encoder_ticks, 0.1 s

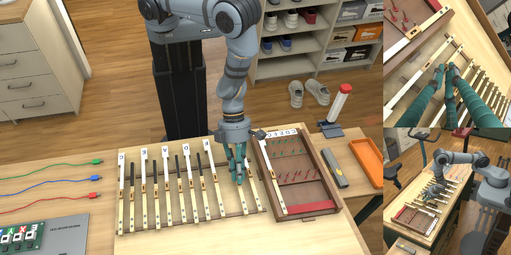R joints 14 -53 72 118 45 -49 112, 595 136 64, 56 -1 -83, 83 -1 56, 15. Torso joints 960. Camera 1039 -20 893, -64 3 -77, 13 99 -7
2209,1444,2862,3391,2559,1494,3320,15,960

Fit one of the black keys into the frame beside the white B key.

2210,1443,2813,3426,2564,1508,3305,12,960
